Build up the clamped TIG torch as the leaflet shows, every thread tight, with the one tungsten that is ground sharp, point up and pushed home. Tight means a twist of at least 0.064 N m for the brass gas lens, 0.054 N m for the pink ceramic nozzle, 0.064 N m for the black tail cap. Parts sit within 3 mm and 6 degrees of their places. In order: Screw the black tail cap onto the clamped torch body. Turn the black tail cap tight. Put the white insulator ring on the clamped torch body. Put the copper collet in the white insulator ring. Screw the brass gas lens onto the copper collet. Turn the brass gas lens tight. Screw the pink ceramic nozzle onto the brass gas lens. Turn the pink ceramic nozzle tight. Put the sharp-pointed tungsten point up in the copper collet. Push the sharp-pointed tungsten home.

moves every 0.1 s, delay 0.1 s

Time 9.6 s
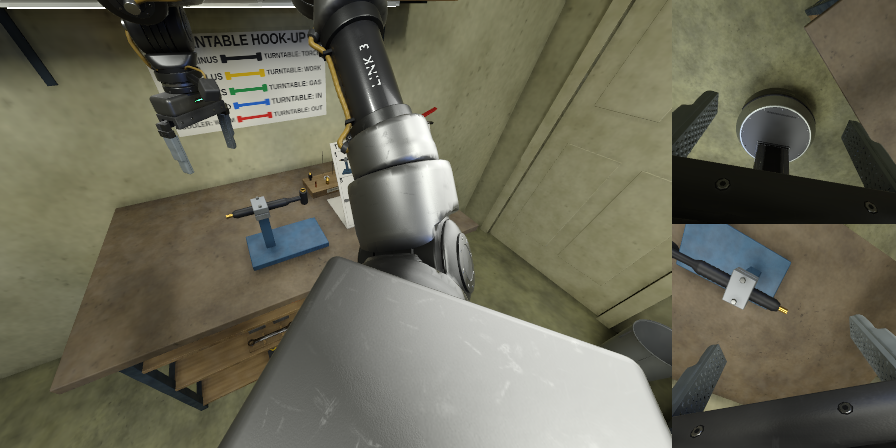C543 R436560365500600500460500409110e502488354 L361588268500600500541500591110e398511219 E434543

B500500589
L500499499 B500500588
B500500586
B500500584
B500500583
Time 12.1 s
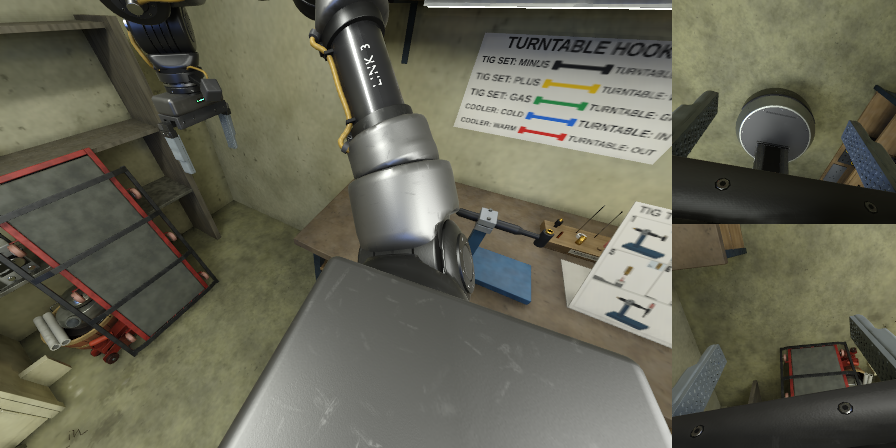C543 R437561366500600500460500409110e499488354 L361588268500600500541500591110e398512216 E434543

L503497498 B464500505
B458500505
B451500506
B447500507
B441500508
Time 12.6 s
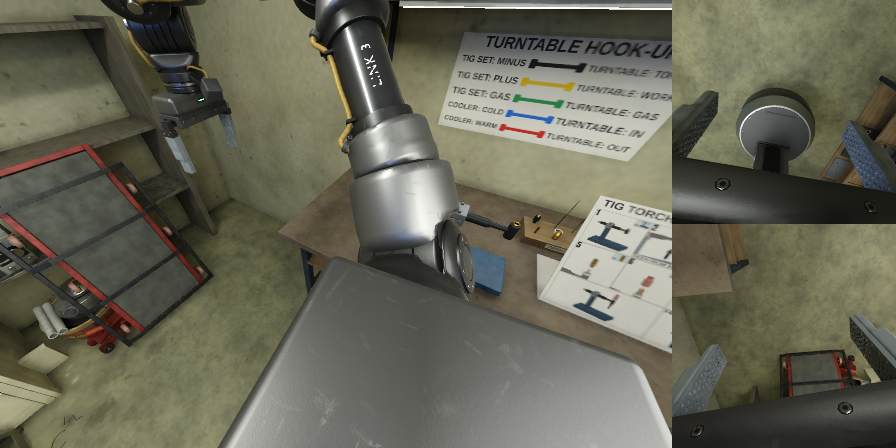C543 R437561366500600500460500409110e497488355 L361588268500600500541500591110e396512218 E434543

B436500509
B432499509
B430499510
B427499509
B426500508
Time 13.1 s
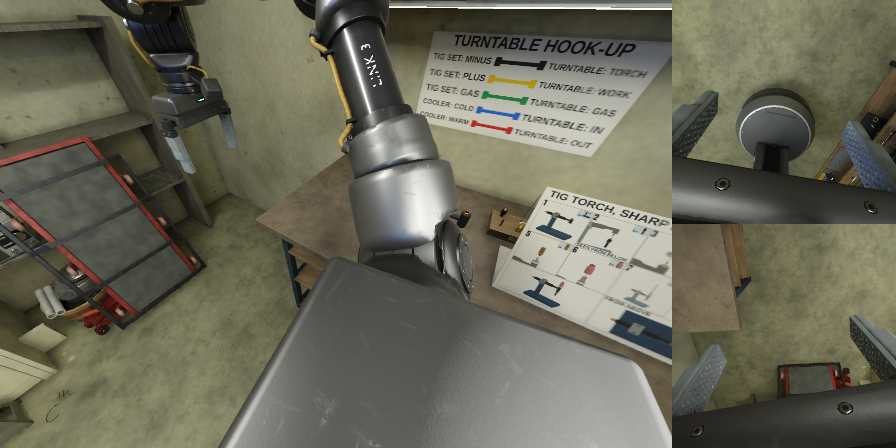C543 R437560366500600500460500409110e496488356 L361588268500600500541500591110e395512219 E434543

B426500509
B426499510
B426499511
B427499509
B431500507
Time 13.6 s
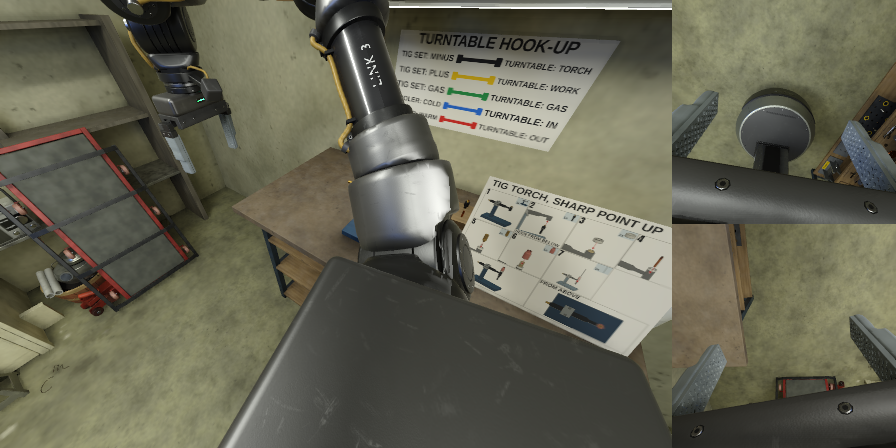C543 R437560366499600500460500409110e496488356 L361588268500600500541500591110e395512218 E434543

B433500508
B437500508
B441499509
B446499507
B452500506
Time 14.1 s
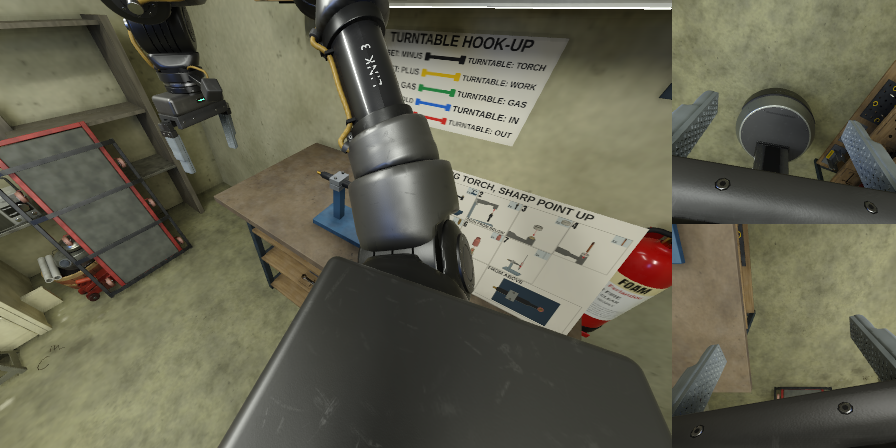C543 R436560366499600500460500409110e497488355 L361588268500600500541500591110e395512218 E434543

B459500503
B464500504
B471500505
B479500503
B486500502
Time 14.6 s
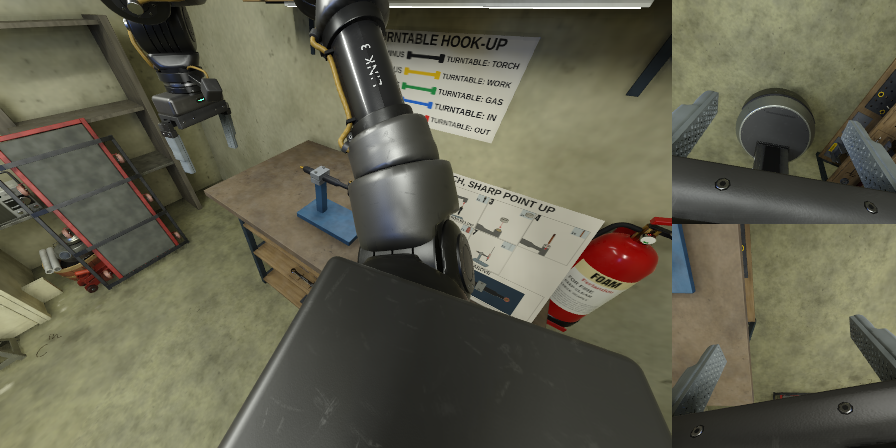C543 R436560366499600500460500409110e497488355 L361587268500600500541500591110e396512217 E434543

hold
hold
hold
hold
hold
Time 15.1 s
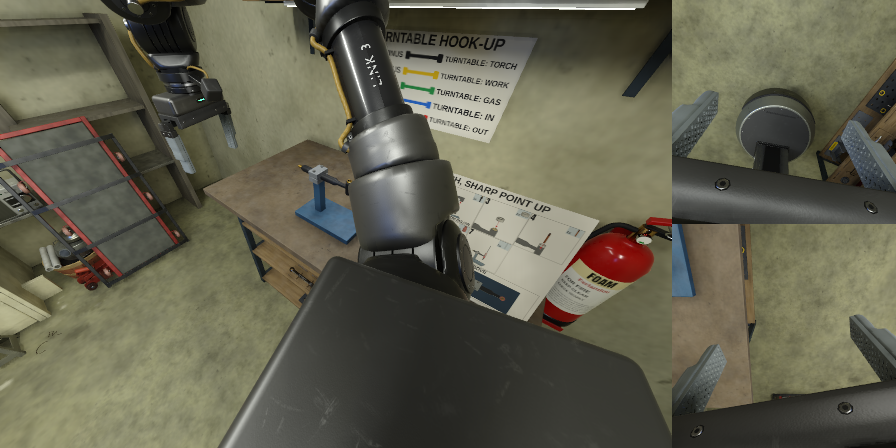C543 R437561366500600500460500409110e499488354 L361588268500600500541500591110e399512216 E434543

hold
R508500503500500500460e507498500
R515503509500500500460e515496501
R527505516500500500460
R537506521
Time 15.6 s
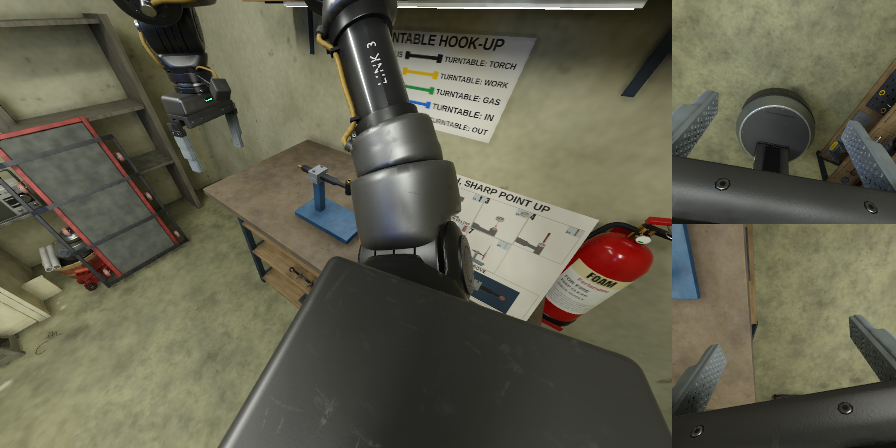C543 R441561368500600500460500409102e502487354 L361588268500600500541500591110e399512217 E434543

R549510527499498498460e538501510
R556515532498496496460e536502508
R559518533498493494460e529500503
R560521534497491491463e521501502
R560521534497489489500
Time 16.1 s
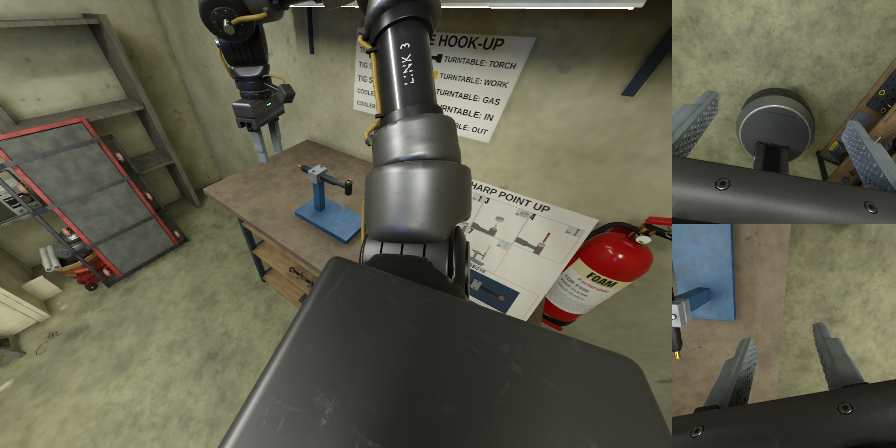C543 R466568382505600497466499406043e519488359 L361588268500600500541500591110e398512216 E434543

R562521534497487487500
R562522534498486485500
R562523535498485485500
R561523535499485485500
R561523535500485485500
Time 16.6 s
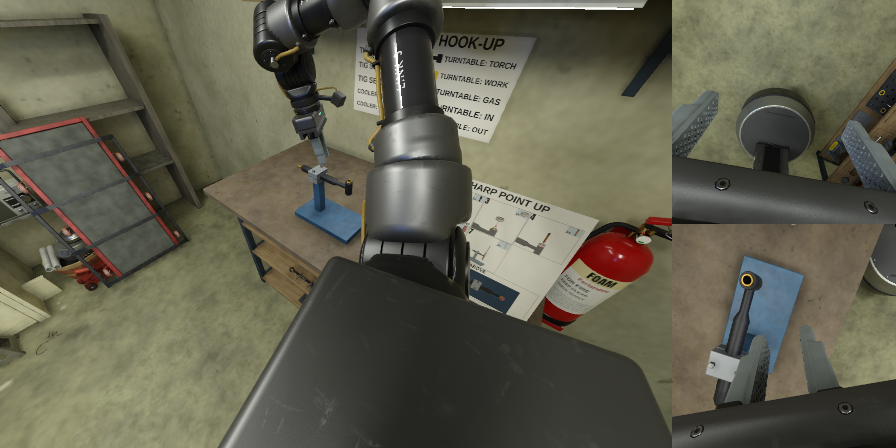C543 R497580400528596496489499401027e521491361 L361588268500600500541500591110e398512216 E434543

R560524535501486485500
R561525536501485485500
R560525536502485485500
R560526535503485485500
R560527535504485485500
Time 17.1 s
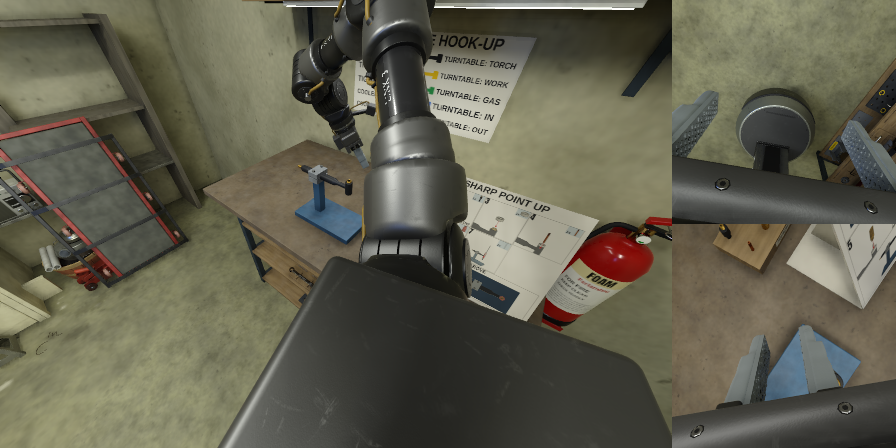C543 R528593417551586506514499401027e522499367 L361588268500600500541500591110e398512216 E434543

R558528535504485486500e505523514
R558530535505486486500
R556531534505487488500
R555534531505489490500
R552535528504491492500
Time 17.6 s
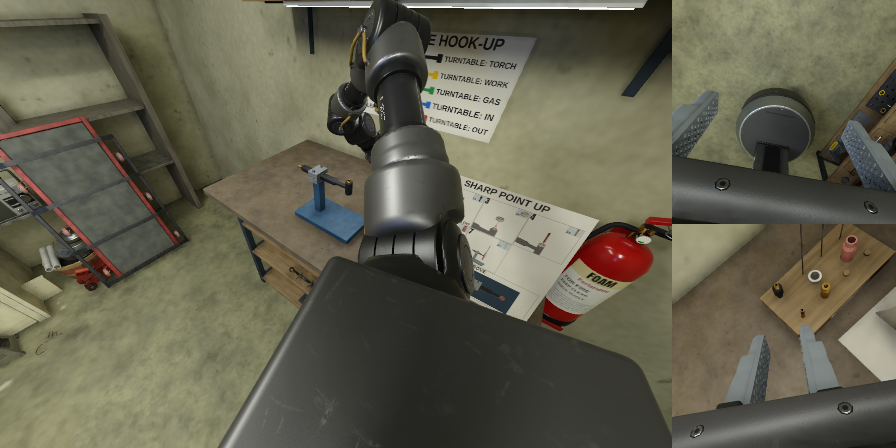C543 R557608434565572524536499407027e526512375 L361588268500600500541500591110e398512216 E434543

R546536523503494495500e522538513
R536534518502496498500
R525529512502498499500
R515521507
R506511504
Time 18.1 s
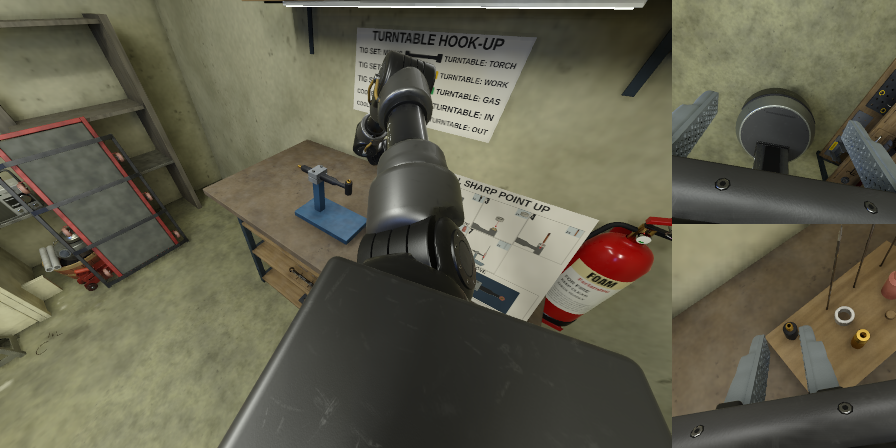C543 R576625443567567531543499410027e534530381 L361588268500600500541500591110e398512216 E434543

hold
hold
R500500499
hold
R501503500
